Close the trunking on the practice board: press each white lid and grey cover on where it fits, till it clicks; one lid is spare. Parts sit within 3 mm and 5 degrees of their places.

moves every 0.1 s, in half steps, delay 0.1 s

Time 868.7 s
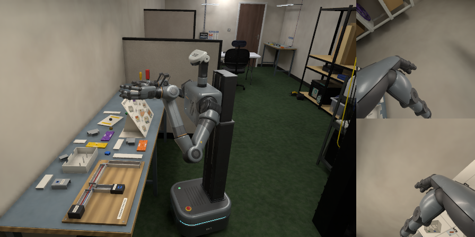C525 R437616640469494405405499532096t517487622i529606624m506607625r482607621e541664717 L443580518406482531531499595096t517513622i529394624m506393625r482393621e525670500

hold
Rm500498500
Rm500481499r501490501
Rm500456486r504458495
Ri500499500m500444464r505437468
Rm500457457r504448448
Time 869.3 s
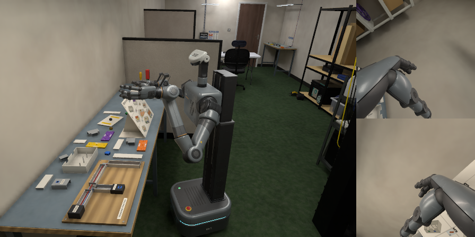C525 R437616640469494405405499532086t517487622i529606624m506574618r485579620e541664717 L443580518406482531531499595096t517513622i529394624m506393625r482393621e525670500

Rm500481468r501475453
Rm500495486
Rm500499494r500500492
Rm500500495
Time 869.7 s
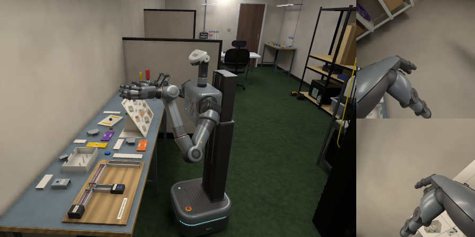C525 R437616640469494405405499532071t517487622i529605624m506544579r487540568e541664717 L443580518406482531531499595096t517513622i529394624m506393625r482393621e525670500

Lm500502500
Rm500500498 Lm500519499r501511502
Lm500544486r504542495
Li500501500m500556464r505563468
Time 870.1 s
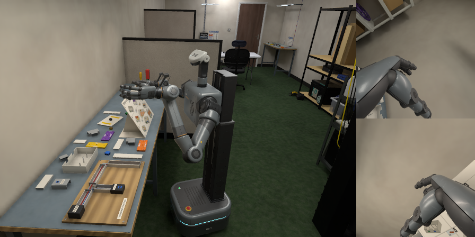C525 R437616640469494405405499532071t517487622i529605624m506544575r487540567e541664717 L443580518406482531531499595096t517513622i529394624m506405624r483400622e525670500

Lm500542457r504552450
Lm500519468r501525456
Lm500505486
Lm500502493r500501493
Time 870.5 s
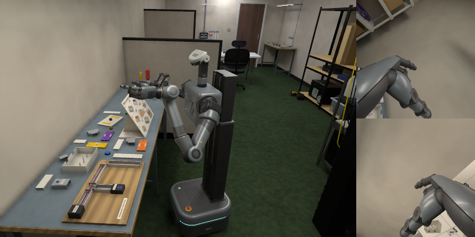C525 R437616640469494405405499532071t517487622i529605624m506544575r487540567e541664717 L443580518406482531531499595071t517513622i529395624m506456580r487460574e525670500

Ri500499501 Li500501501m500500495r500500495
R497492507491500497500t500506502i499489502 L490506502495502493500t500494502i499511502r500499496
R495480517476498492500t500511502i498483500 L476516504486506480500t500489502i498517500
R492466534457496487500t500512502i499486499 L461528511474510466500t500488502i499514499
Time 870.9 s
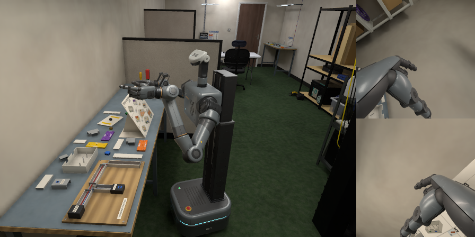C525 R437615641469490406405502531065t517490623i528598625m506544575r487540567e541665717 L442581518406487532532501595065t517510623i528402625m506456575r487460567e525669500

R489454551440494482500t500511499i499490492 L450540517463516454500t500489500i499510493
R483446568425494479500t500510494i499490486 L445552524454524447500t500490494i499510486
R482444582417494476500t500510490i500494490 L446562528449532442500t500491491i500506490e497428460
R479450591412494475500t500511486i500497493 L451570531447538442500t500489485i500503493e496428464
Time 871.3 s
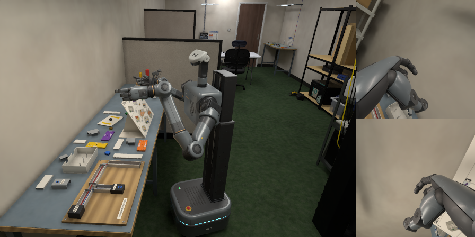C525 R434603653469451418406528520040t517505621i527580614m506544575r487540567e540671713 L431592523414530542548514587040t517495622i527420615m506456575r487460567e524659493

R478460595412496475500t500508496i500497499r500500499 L459574532448544446500t500492495i500502500r500500499
R477472601412496475500t501514500i499486495m500500497r500500497 L467580532448552448500t501486500i499514495m500501498r500500497
R475482604413496477500t500501497i500499499m500500501r500501500 L473582533451558452500t500499497i500501498m500501500r500501500
R476494606413498477500t500505497i500496499m500500499r500500499 L481586532456562457500t500495497i500504499m500500499r500500499
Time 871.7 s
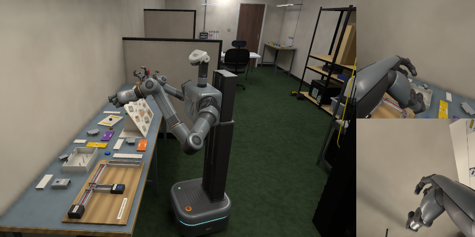C525 R429594676458418462413549489023t518519614i526572609m506544573r487540565e541671713 L424611530451575545580517558023t518482614i526428610m506456574r487459565e522645487

R476506606411500477500t500494495i501507500m500500502r500500502 L487590531461566460500t500505495i501493500m500500501r500500501
R478520605411500479500 L493596532465572463500r500500501
R480534605411502479500t500496498m500500501r500500501 L499598529470578469500t500504498
R481548601413502481500i500502500 L503602526475580474500
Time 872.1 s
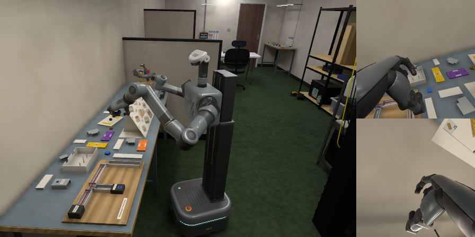C525 R424596701444419517422544455029t518515609i527577609m506544575r487540567e546663717 L423632536497595532600501507029t518485609i527423609m506456574r487460566e516640489

R482556596415502480500 L506606525482582479500
R485566590416504482500 L510612523489584484500
R488574583418504482500 L514612520496586489500
R489582577418506484500 L514616520505586493500
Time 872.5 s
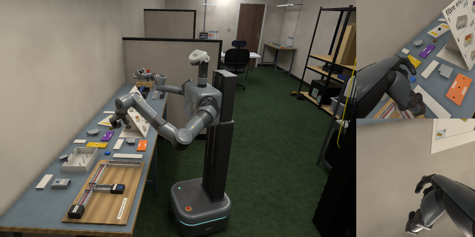C525 R420610723435453560426519435030t518514608i527578609m506544575r487540567e550658719 L425655540526596513584484449030t518486608i527422609m506456574r487460567e510643493

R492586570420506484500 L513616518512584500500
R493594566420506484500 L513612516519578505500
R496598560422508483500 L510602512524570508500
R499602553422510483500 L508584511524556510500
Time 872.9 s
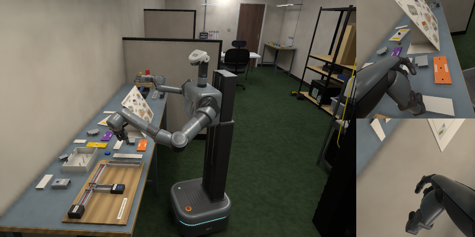C525 R417631739435504575425488435030t518514608i527578609m506544575r487540567e552654720 L428680544531595505540491409030t518486608i527422609m506456574r487460567e506651501

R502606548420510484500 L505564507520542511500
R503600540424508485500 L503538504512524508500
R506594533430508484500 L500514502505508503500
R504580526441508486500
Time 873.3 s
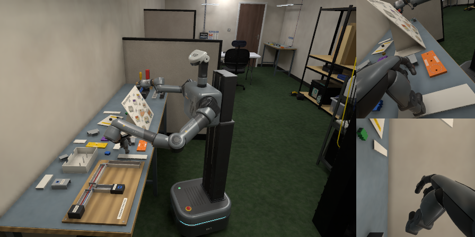C525 R417655749442553562419464454030t518514608i527578609m506544575r487540567e552649721 L429692546528596509514505401030t518486608i527422609m506456574r487460567e503656506

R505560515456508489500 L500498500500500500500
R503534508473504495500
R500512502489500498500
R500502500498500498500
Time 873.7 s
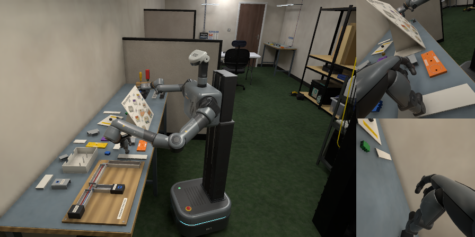C525 R418667751448572546415458469030t518514608i527578609m506544575r487540567e552643724 L429692546528596509514505401030t518486608i527422609m506456574r487460567e503656507

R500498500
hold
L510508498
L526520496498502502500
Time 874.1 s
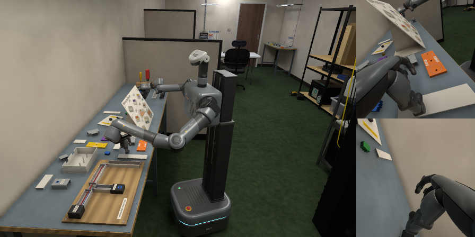C525 R418667751448573545414459469030t518514608i527578609m506544575r487540567e551642724 L429692546528596509514505401030t518486608i527422609m506456574r487460567e503656507

L532528494
L526530496
L516526499500502500500
L506520501
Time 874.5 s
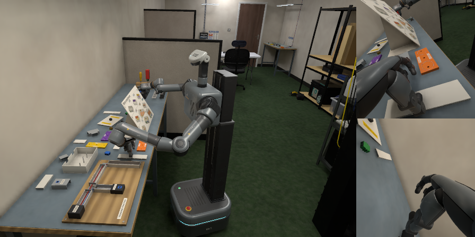C525 R418666751448573545414459469030t518514608i527578609m506544575r487540567e551642724 L435698545527596508513504401030t518486608i527422609m506456574r487460567e508660504

L500514500
hold
L499514504t499501501
L496514511
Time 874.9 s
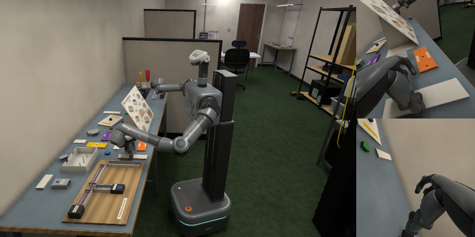C525 R418666751448573545415459469030t518514608i527578609m506544575r487540567e551642724 L435698544526596507512504401029t518485608i527422609m506456574r487460567e509660504

L493512517t498501501
L491512520t497501501
L493514516
Lt496501501
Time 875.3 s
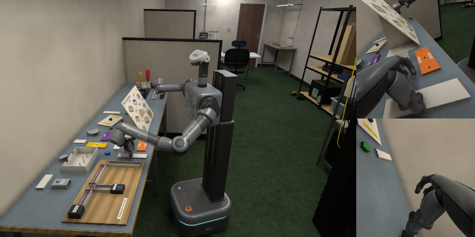C525 R418666751448572545415459469030t518514608i527578609m506544575r487540567e551642724 L434698547526596506512503401030t519486608i527422609m506456574r487460567e507660505

L501508504
L500500502
L499492494500500498500t496500501
L499486482496500499500
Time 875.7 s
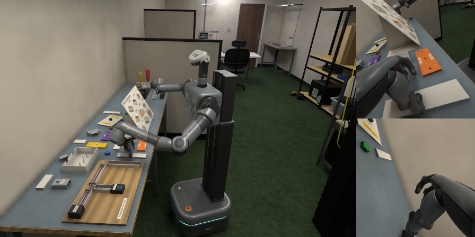C525 R418666751448573545414459469030t518514608i527578609m506544575r487540567e551642724 L433698548527596507512503401031t516486608i527422609m506456574r487460567e507660506

L501484471494500501500t500500501
L502488465490500502500t502500499
L501494469492500499500
L499498480494500499500
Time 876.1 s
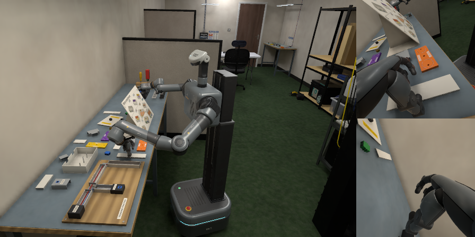C525 R418666751448573546414459469030t518514608i527578609m506544575r487540567e551642724 L434695542526596501512498401031t516486609i527422609m506456574r487460567e507658504

L498500488t501500500
hold
hold
L502502500
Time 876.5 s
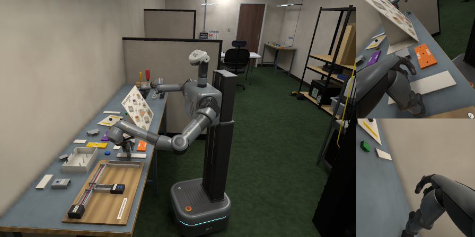C525 R418666751448573545414459469030t518514608i527578609m506544575r487540567e551642724 L433695539527596499512496401031t517486608i527422609m506456574r487460567e507657503

L500508502
L500514502
L500520500
L500522500
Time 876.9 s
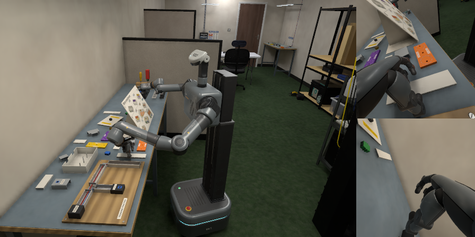C525 R418666751448573545414459469030t518514608i527578609m506544575r487540567e551642724 L433697539527596499512496401031t517486608i527422609m506456574r487460567e507657503

L500520500
L500518500
L500514500
L500508500
